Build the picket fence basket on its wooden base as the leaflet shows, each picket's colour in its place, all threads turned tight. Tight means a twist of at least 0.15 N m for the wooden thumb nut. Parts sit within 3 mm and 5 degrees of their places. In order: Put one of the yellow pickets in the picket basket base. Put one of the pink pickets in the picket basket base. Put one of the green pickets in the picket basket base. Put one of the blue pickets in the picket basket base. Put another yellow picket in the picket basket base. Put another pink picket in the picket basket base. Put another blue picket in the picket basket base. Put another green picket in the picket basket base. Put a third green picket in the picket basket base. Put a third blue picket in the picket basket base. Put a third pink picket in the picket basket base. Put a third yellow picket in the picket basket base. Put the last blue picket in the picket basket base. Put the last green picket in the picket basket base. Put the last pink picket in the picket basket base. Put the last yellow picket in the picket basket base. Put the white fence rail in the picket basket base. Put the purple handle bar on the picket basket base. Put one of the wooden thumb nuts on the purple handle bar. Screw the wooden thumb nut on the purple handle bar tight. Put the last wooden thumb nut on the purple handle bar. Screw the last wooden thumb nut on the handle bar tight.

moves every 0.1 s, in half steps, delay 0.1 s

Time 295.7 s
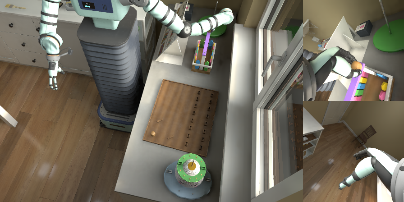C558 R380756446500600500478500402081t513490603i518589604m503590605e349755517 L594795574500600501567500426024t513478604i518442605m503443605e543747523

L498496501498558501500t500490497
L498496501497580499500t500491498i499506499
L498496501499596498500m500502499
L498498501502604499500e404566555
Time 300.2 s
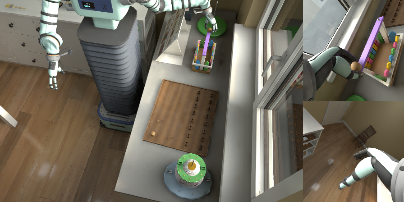C558 R380756446500600500478500403081t513490603i518589604m503590605e349755517 L594796574499600500428499570036t513485605i518437606m503437605e506754584

L499496498500450500500
L497496499500478500500
L498498501
hold
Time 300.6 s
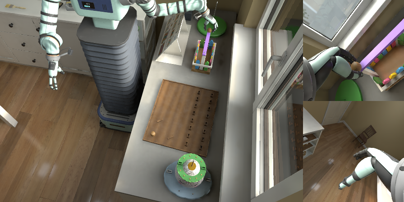C558 R380756446500600500478500402081t513490603i518589604m503590605e349755517 L594795573500600499405500530036t513485605i518437606m503437605e500759579

hold
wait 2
L497498499
hold
L497498499
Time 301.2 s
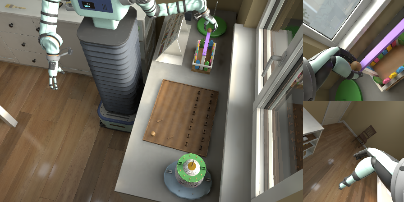C558 R380756446500600500478500402081t513490603i518589604m503590605e349755517 L594796574500600500405500530036t513485605i518437606m503437605e500759579

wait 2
L500498500t500496500i500504500m500503500
L501498502500502500500t500494500i500506500m500505500
L501496502500504500500t500494500m500505500
L498496501500504500500t500497500i500502500m500501500
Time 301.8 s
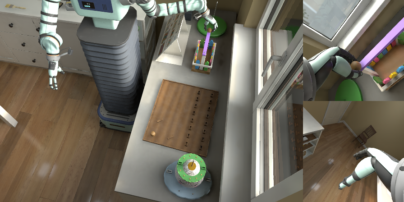C558 R380756446500600500478500402081t513490603i518589604m503590605e349755517 L594796574500600500405500531029t513481605i518441606m503440605e501759579

L497496499500504500500t500494499i500504499m500501500
L497496499500506500500t500492498i500505498m500501499
L498498501500508500500t500496499i500503499m500501500
L500496500500514500500t500496499i500504499m500502500
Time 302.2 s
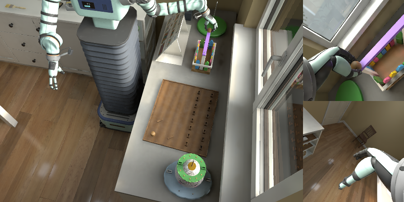C558 R380756446500600500478500402081t513490603i518589604m503590605e349755517 L594796574499600500406500535024t513478604i518442605m503442605e501758580

L499496498500534500500t500494499i500506499e514490511
L498496501500554500500t500493498
L498496501500570500500t500492498
L498496501500578500500i499506499e552466519
